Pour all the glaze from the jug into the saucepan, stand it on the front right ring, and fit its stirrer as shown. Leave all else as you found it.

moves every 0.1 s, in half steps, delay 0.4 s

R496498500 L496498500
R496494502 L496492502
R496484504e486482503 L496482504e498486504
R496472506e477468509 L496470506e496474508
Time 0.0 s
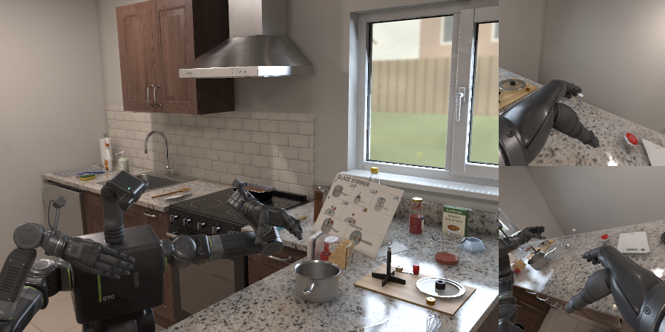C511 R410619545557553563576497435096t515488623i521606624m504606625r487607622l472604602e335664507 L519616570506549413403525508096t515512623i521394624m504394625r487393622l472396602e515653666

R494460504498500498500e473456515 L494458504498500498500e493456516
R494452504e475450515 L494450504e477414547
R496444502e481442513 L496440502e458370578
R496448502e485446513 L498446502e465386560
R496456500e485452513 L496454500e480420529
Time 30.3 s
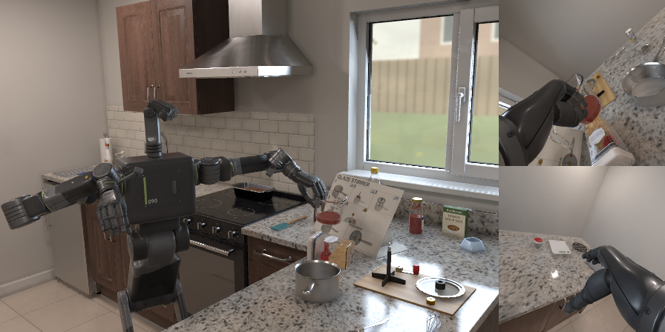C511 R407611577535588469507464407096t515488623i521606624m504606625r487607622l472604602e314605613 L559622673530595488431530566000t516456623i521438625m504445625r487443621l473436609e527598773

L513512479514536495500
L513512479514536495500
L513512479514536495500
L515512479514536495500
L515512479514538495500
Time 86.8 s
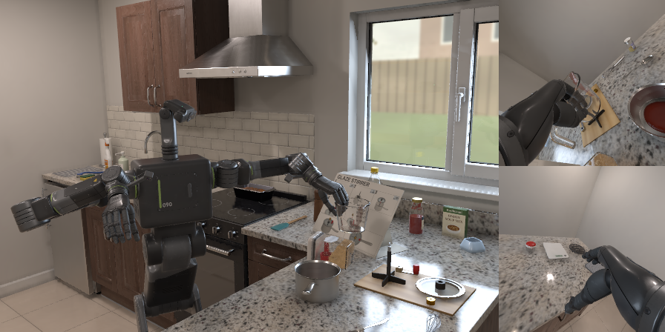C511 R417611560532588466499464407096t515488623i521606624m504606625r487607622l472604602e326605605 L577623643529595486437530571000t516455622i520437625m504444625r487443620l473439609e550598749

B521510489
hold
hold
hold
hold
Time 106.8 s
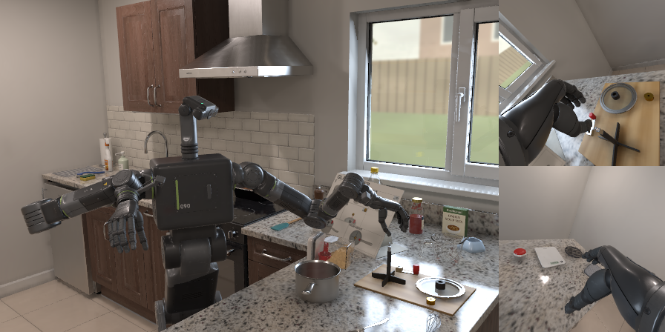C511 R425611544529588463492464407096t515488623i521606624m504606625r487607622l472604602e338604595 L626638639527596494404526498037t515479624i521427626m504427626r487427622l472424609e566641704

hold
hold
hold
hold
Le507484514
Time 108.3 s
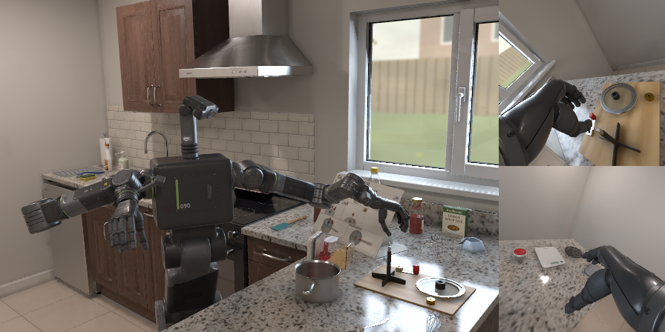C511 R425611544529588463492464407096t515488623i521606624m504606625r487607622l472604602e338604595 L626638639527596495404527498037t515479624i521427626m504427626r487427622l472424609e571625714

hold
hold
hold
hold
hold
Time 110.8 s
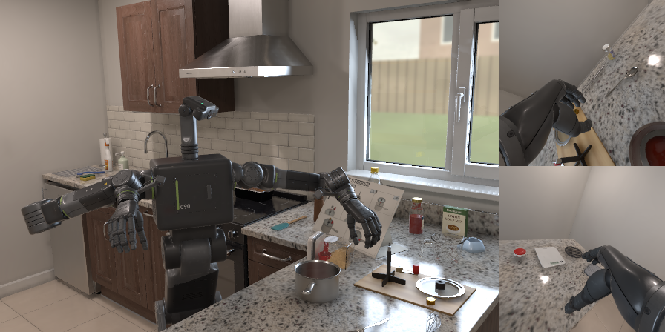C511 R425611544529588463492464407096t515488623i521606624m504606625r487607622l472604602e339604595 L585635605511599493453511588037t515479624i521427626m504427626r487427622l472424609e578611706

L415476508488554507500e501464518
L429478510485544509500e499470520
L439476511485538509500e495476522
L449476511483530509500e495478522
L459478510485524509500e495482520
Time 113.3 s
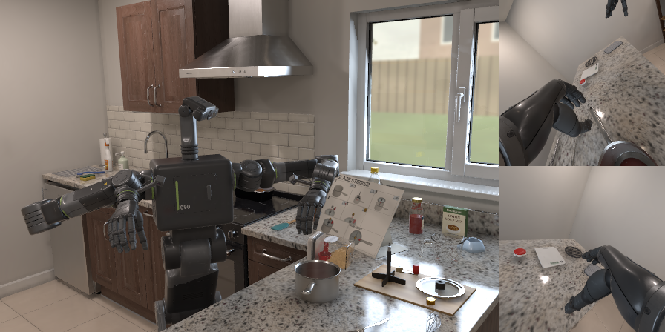C511 R425611544529588463492464407096t515488623i521606624m504606625r487607622l472604602e339604595 L542623605485594469540534585037t515479624i521427626m504427626r487427622l472424609e577594714

hold
hold
hold
hold
hold
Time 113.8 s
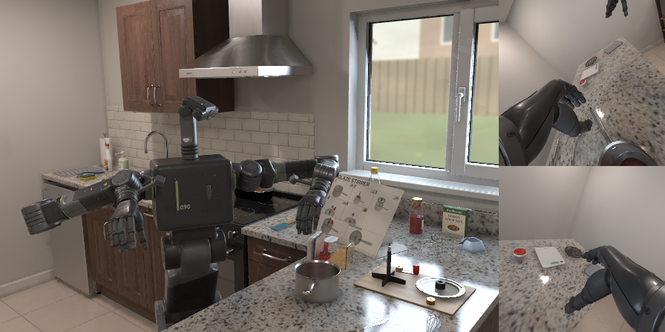C511 R425611544529588463492464407096t515488623i521606624m504606625r487607622l472604602e339604595 L542623605485594469540534585037t515479624i521427626m504427626r487427622l472424609e577594714

hold
hold
hold
hold
hold
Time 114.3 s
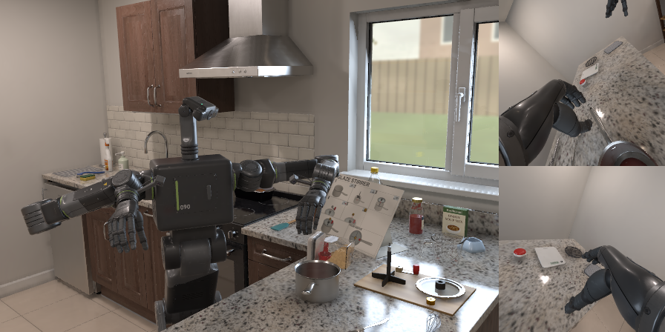C511 R425611544529588463492464407096t515488623i521606624m504606625r487607622l472604602e339604595 L542623605485594469540534585037t515479624i521427626m504427626r487427622l472424609e577594714

hold
hold
hold
hold
hold
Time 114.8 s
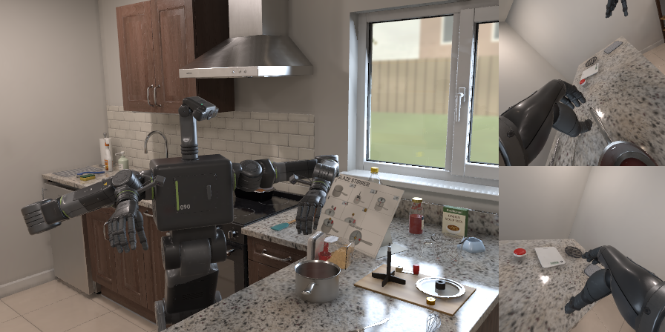C511 R425611544529588463492464407096t515488623i521606624m504606625r487607622l472604602e339604595 L542623605485594469540534585037t515479624i521427626m504427626r487427622l472424609e577594714

hold
hold
hold
hold
hold
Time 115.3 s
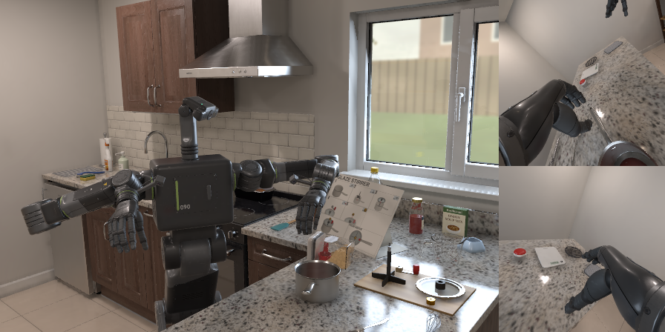C511 R425611544529588463492464407096t515488623i521606624m504606625r487607622l472604602e339604595 L542623605485594469540534585037t515479624i521427626m504427626r487427622l472424609e577594714

hold
hold
hold
hold
B499499507
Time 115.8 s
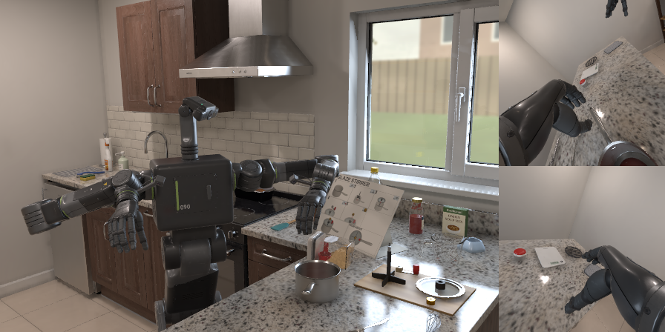C511 R425611544529588463492464407096t515488623i521606624m504606625r487607622l472604602e339604595 L542623605485594469540534585037t515479624i521427626m504427626r487427622l472424609e577594714

B497498521
B494497539
B491496554
B490495564
B489494568
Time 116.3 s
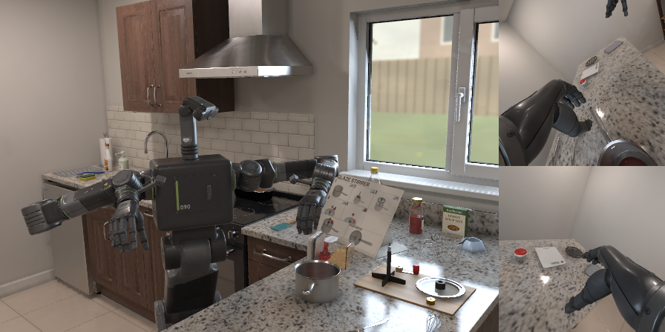C511 R427611543530588464493464407096t515488623i521606624m504606625r487607622l472604602e339604594 L543624606486594469539534585037t515479624i521427626m504427626r487427622l472424609e577594715

B489494566
B490495560
B493496548
B495498533
B498499514
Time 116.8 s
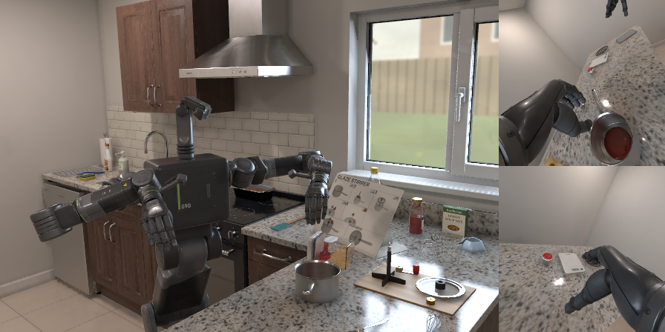C511 R451611547536588471512464407096t515488623i521606624m504606625r487607622l472604602e353604579 L551623632493594467521534592037t515479624i521427626m504427626r487427622l472424609e563594743

hold
hold
hold
hold
hold
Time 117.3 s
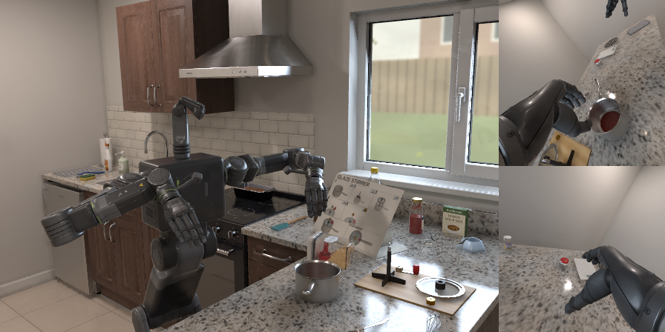C511 R464611551540588475524464410096t515488623i521606624m504606625r487607622l472604602e366604569 L553623648497594466509534594037t515479624i521427626m504427626r487427622l472424609e549594763

hold
hold
hold
hold
hold
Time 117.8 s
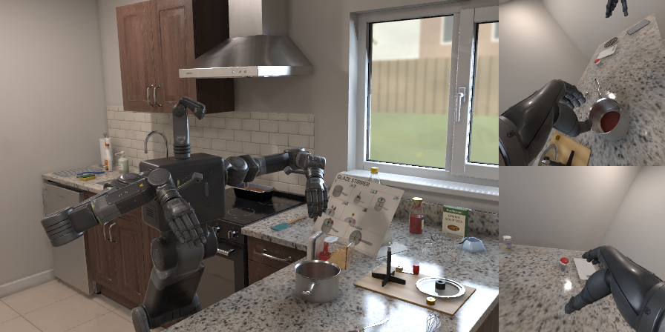C511 R464611550540588475524464410096t515488623i521606624m504606625r487607622l472604602e366604569 L553623647497594466509534594037t515479624i521427626m504427626r487427622l472424609e549594762

hold
hold
hold
hold
hold
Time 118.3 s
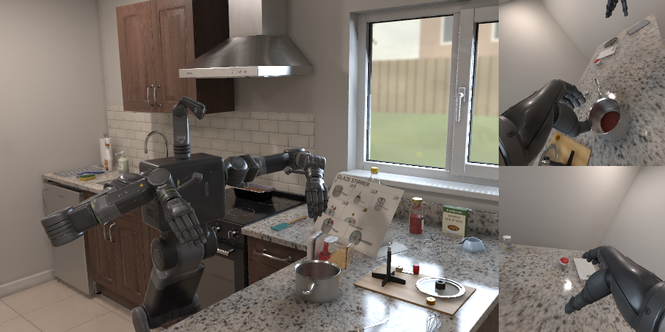C511 R464611550540588475524464410096t515488623i521606624m504606625r487607622l472604602e366604569 L553623647497594466509534594037t515479624i521427626m504427626r487427622l472424609e549594762

hold
hold
hold
hold
hold
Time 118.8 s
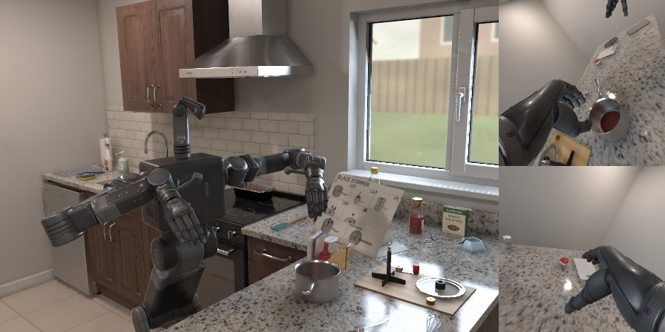C511 R464611550540588475524464410096t515488623i521606624m504606625r487607622l472604602e366604569 L553623647497594466509534594037t515479624i521427626m504427626r487427622l472424609e549594762

hold
hold
hold
hold
hold
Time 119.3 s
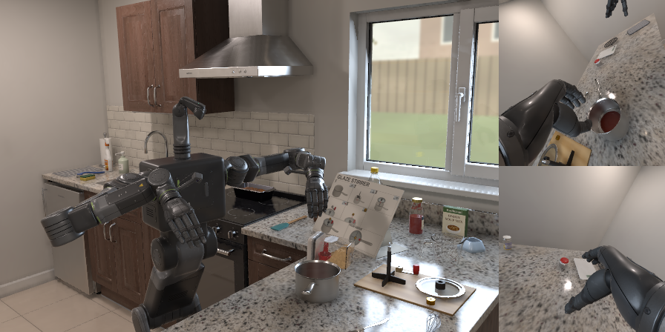C511 R464611550540588475524464410096t515488623i521606624m504606625r487607622l472604602e366604569 L553623647497594466509534594037t515479624i521427626m504427626r487427622l472424609e549594762

hold
hold
hold
hold
hold
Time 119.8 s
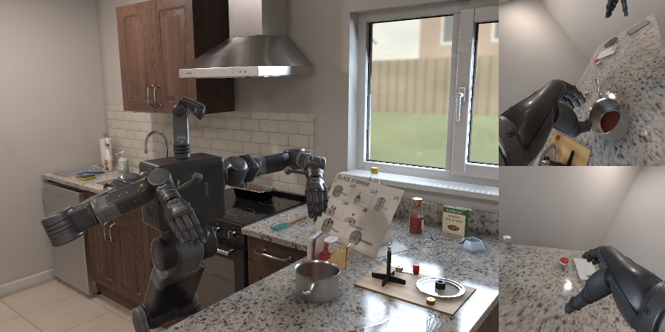C511 R464611550540588475524464410096t515488623i521606624m504606625r487607622l472604602e366604569 L553623647497594466509534594037t515479624i521427626m504427626r487427622l472424609e549594762

hold
hold
hold
hold
hold
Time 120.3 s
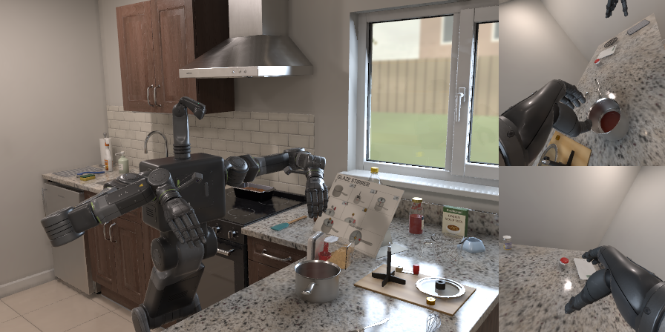C511 R464611550540588475524464410096t515488623i521606624m504606625r487607622l472604602e366604569 L553623647497594466509534594037t515479624i521427626m504427626r487427622l472424609e549594762

hold
hold
hold
hold
hold
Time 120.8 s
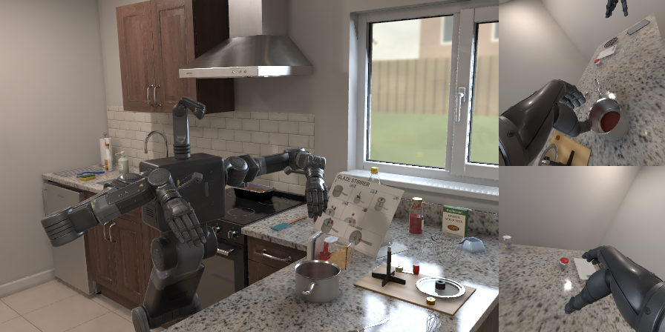C511 R464611550540588475524464410096t515488623i521606624m504606625r487607622l472604602e366604569 L553623647497594466509534594037t515479624i521427626m504427626r487427622l472424609e549594762

hold
hold
hold
R521508511500492504500t500501501i500499501m500498500r500498500l500499501e524514491 L500510496500502500500e504520494
R549520523500484508500t500507501i500493501m500493500r500493500l500495503e549520483 L504524492500506500500
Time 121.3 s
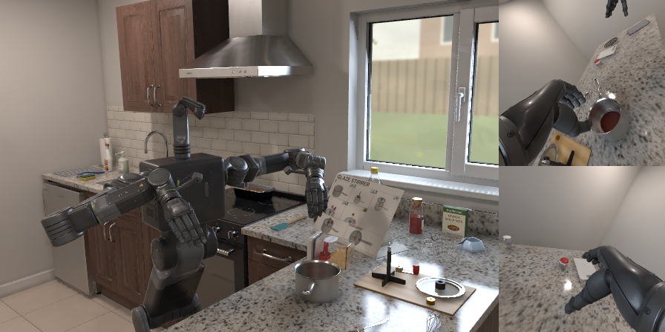C511 R464611550540588475524464410096t515488623i521606624m504606625r487607622l472604602e366604569 L553623647497594466509534594037t515479624i521427626m504427626r487427622l472424609e549594762

R574532536501476514500t500511501i500488501m500488500r500488500l500492504e567518478 L507536488500508500500
R586532541501472514500t500515501i500486501m500488500r500488500l501492504 L511538487500510500500
R594538545501468516500t500513500i500488500m500488500r500488500l501492504 L509548484500510500500
R594540545501468516500t500512500i500489500m500488500r500488500l500492503 L509554484500512500500
R594538545501468516500t500506500i500490500m500488500r500488500l500491502 L509554484500512500500
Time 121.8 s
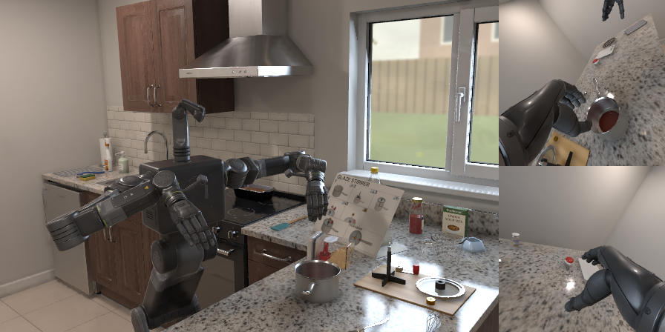C511 R470614553538590478531465412094t515493624i521600625m504602625r488602622l472601604e370607567 L554627646496594466511534593037t515479624i521427626m504427626r487427622l472424609e550597761

R596540547501468516500t500506500i500496500m500495500r500495500l500493501 L507556484500512500500
R596538547501468516500t499500500i500501500r500496500l500494500e588504503 L505552486500510500500
R594540547501468516500t500509500i500496500m500499500l500496500e590500509 L505548490500508498500
R594538547501468516500t500501500i500497500m500498500l500499500e587500513 L502542496
R592540549501468514500t501506500l500499500e587504519 L498536498
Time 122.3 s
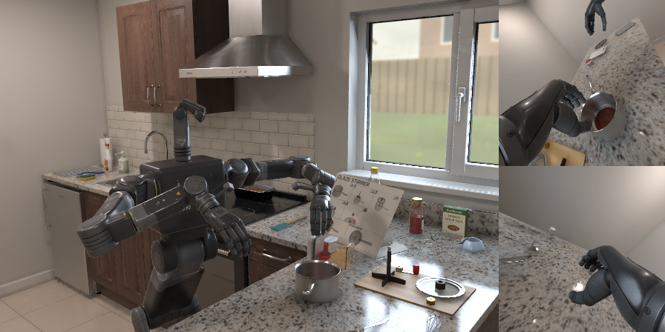C511 R494624565529595489559473424057t515510624i521581626m504582625r488582622l472587609e392610564 L556640642492594467521534592037t515479624i521427626m504427626r487427622l472424609e553602756

R592536547501468514500t500499500m500498500 L498528500498500500500
R594538547501468516500 L496522500
R592538547499468514500 L496512500500500500500
R592542547499468514500 L496502500
R584546543501472514500
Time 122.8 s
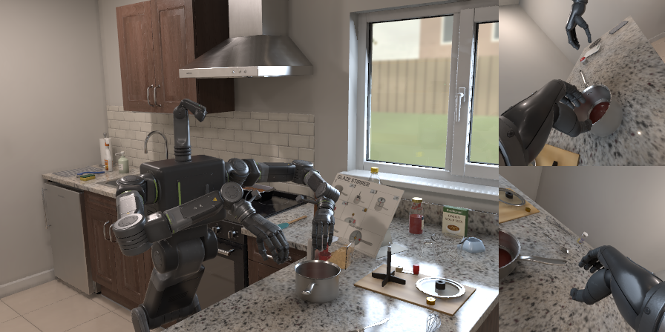C511 R519635578516599497582485444049t515516624i521579626m504580625r488580622l472582609e416610566 L558652641491594467525534591037t515479624i521427626m504427626r487427622l472424609e555607753

R572552538501476512500
R543552522500486506500
R514548509500494500500
R496532498
hold
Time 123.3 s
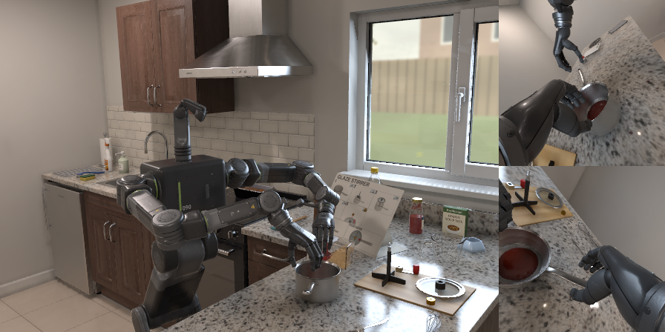C511 R542647590501600500595499469050t515515624i521579626m504579625r488580622l472582609e440611577 L558654641491594467525534591037t515479624i521427626m504427626r487427622l472424609e555608752

hold
hold
hold
hold
hold
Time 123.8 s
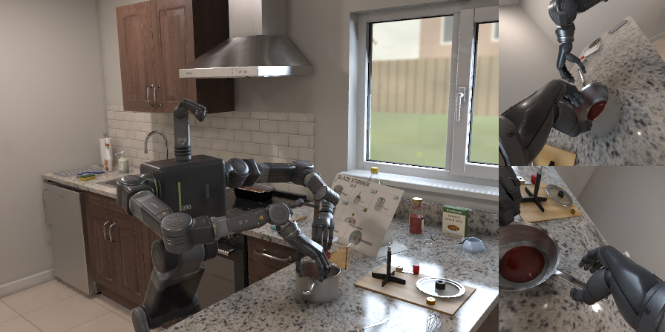C511 R546655592500600500596500473050t515515624i521579626m504579625r488580622l472582609e445615582 L557654640491594467525534591037t515479624i521427626m504427626r487427622l472424609e555608752

L494496500
hold
R496496500
hold
hold
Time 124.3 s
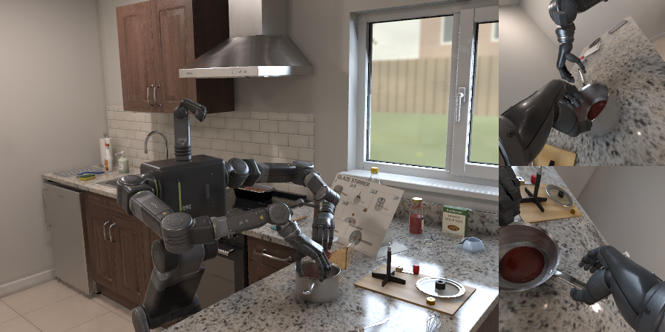C511 R546655592500600500596500473050t515515624i521579626m504579625r488580622l472582609e445615582 L558654641491594467525534591037t515479624i521427626m504427626r487427622l472424609e555608752

hold
hold
hold
hold
hold
hold
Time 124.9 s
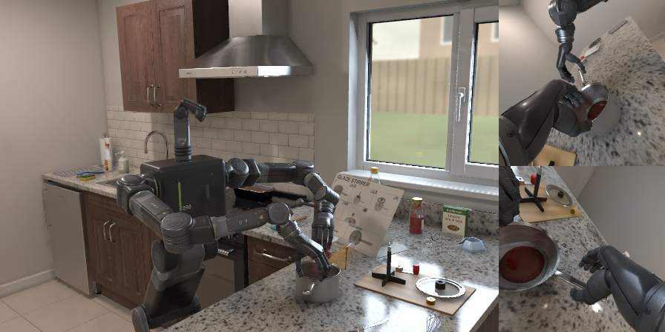C511 R546655592500600500596500473050t515515624i521579626m504579625r488580622l472582609e445615582 L557654641491594467525534591037t515479624i521427626m504427626r487427622l472424609e555608753

hold
hold
hold
hold
hold
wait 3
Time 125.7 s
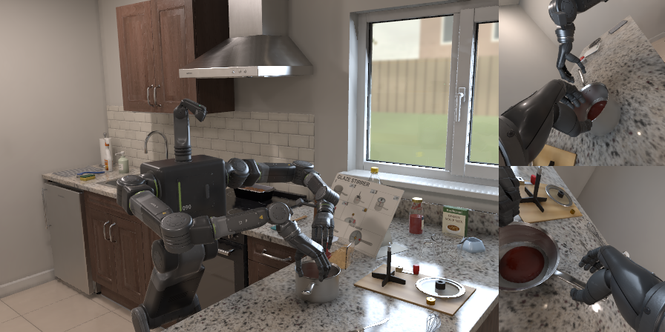C511 R546655592500600500596500473050t515515624i521579626m504579625r488580622l472582609e445615582 L557654641491594467525534591037t515479624i521427626m504427626r487427622l472424609e555608753

hold
hold
hold
hold
hold
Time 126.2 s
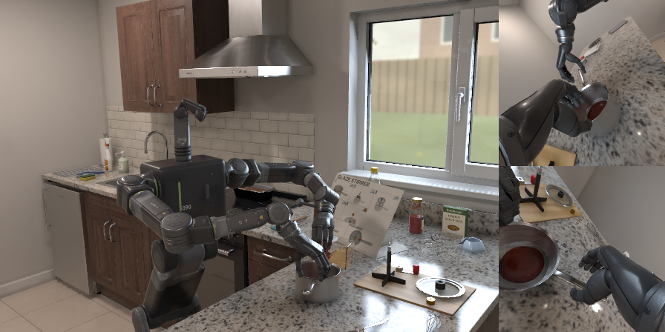C511 R546655592500600500596500473050t515515624i521579626m504579625r488580622l472582609e445615582 L557654641491594467525534591037t515479624i521427626m504427626r487427622l472424609e555608753

hold
hold
hold
hold
hold
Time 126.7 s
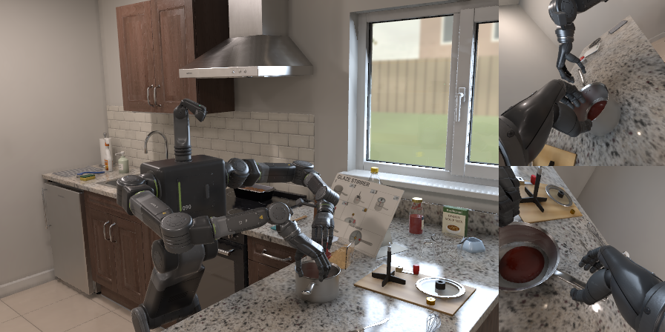C511 R546655592500600500596500473050t515515624i521579626m504579625r488580622l472582609e445615582 L557654641491594467525534591037t515479624i521427626m504427626r487427622l472424609e555608752

hold
hold
hold
hold
hold
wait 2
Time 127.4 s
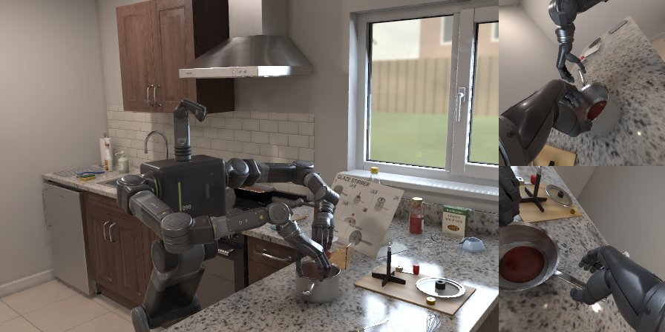C511 R546655592500600500596500473050t515515624i521579626m504579625r488580622l472582609e445615582 L557654641491594467525534591037t515479624i521427626m504427626r487427622l472424609e555608752

hold
hold
hold
hold
hold
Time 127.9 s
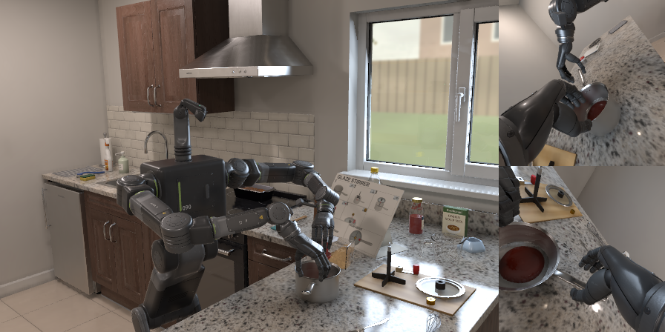C511 R546655592500600500596500473050t515515624i521579626m504579625r488580622l472582609e445615582 L557654641491594467525534591037t515479624i521427626m504427626r487427622l472424609e555608752

hold
hold
hold
hold
hold
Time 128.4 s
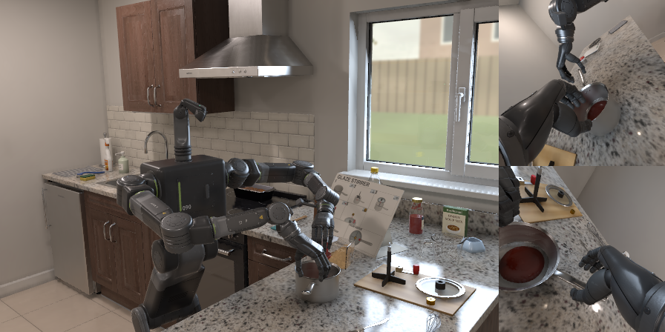C511 R546655592500600500596500473050t515515624i521579626m504579625r488580622l472582609e445615582 L557654641491594467525534591037t515479624i521427626m504427626r487427622l472424609e555608752

hold
hold
hold
hold
hold
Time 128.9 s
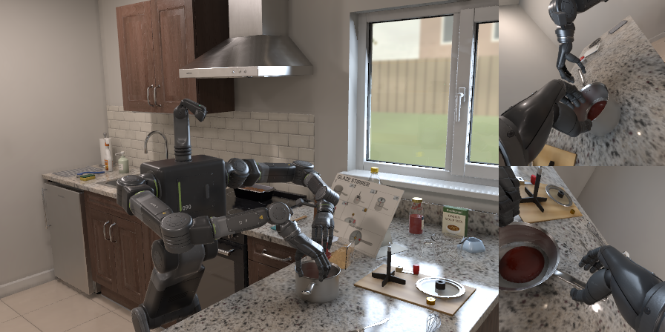C511 R546655592500600500596500473050t515515624i521579626m504579625r488580622l472582609e445615582 L557654641491594467525534591037t515479624i521427626m504427626r487427622l472424609e555608752

hold
hold
hold
hold
hold
hold
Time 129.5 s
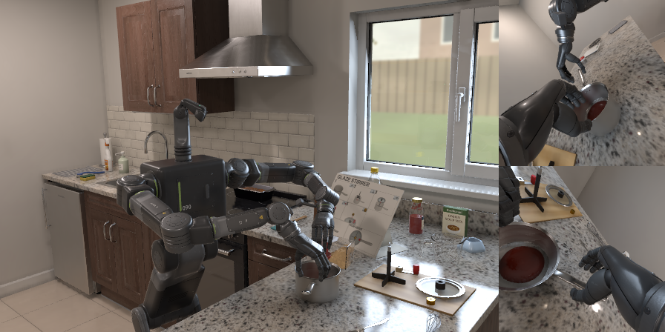C511 R546655592500600500596500473050t515515624i521579626m504579625r488580622l472582609e445615582 L557654641491594467525534591037t515479624i521427626m504427626r487427622l472424609e555608752

hold
hold
hold
hold
hold
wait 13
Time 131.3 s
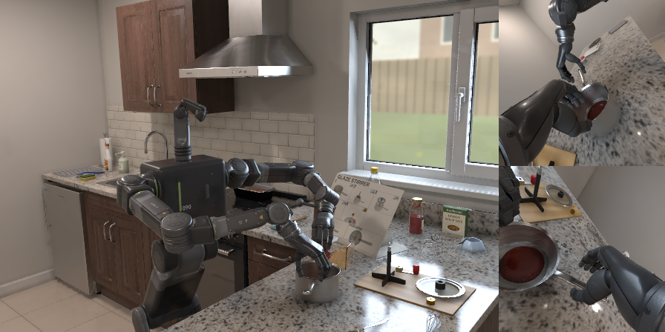C511 R546655592500600500596500473050t515515624i521579626m504579625r488580622l472582609e445615582 L557654641491594467525534591037t515479624i521427626m504427626r487427622l472424609e555608752

hold
hold
hold
hold
hold
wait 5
